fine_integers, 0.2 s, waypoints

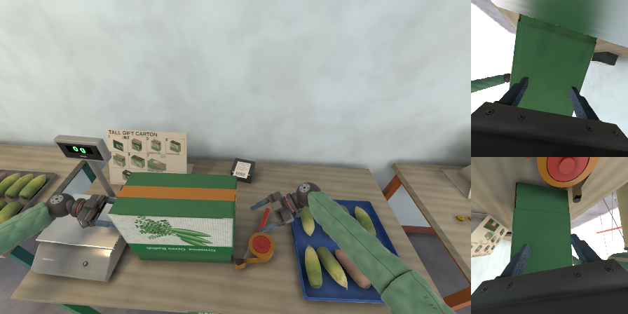R 828 -361 201, -19 82 -54, -92 -34 -18, 80. L 813 164 202, 2 -98 -19, 100 2 0, 80. Base. Camera 389 -284 915, 74 3 -68, 6 -100 2
82800,-36121,20135,-19401,12168,8874,8036,81325,16400,20168,13360,13637,-11005,8035,0,0,0

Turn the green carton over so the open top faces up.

82321,-34893,20631,-16670,12871,10149,8036,81332,16400,20173,13359,13617,-10996,8035,8,1,-2
